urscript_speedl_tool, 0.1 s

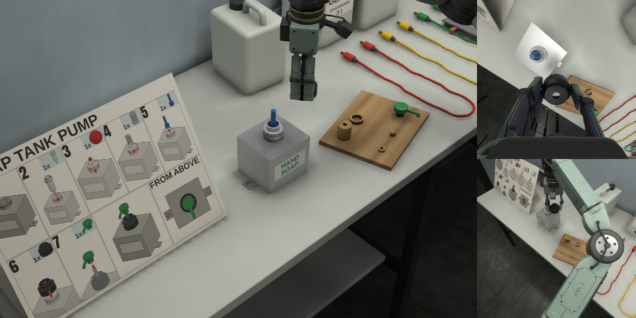R 114 800 1132, 1 100 -1, 19 0 98, 49. Camera 1001, -1 66 75, 100 2 0

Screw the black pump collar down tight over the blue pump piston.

speedl(in_tool([0.158, -0.126, -0.018, 0.00, -0.01, -0.33]), a=5)
rq_move(160)
